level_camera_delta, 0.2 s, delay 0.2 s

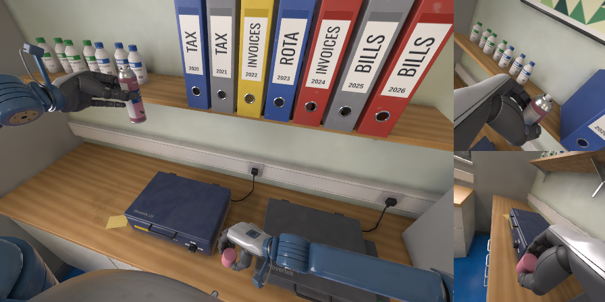R 10 748 311, -32 95 -4, -59 -16 79, 43, tips 23 32 177, 30 97 179, 6 97 178, -17 90 173, -39 93 155. L -307 251 610, 80 38 46, 49 1 -87, 45, tips 21 -27 177, 29 -92 178, 6 -94 177, -18 -92 172, -39 -90 155. Head 24 39. Camera 923, 0 63 77, 100 0 0

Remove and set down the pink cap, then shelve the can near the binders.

R493587505501499495485t504535490i499478494m501489496l500500500 L500462507502489496485t500462490i499520494m500510497r501507498
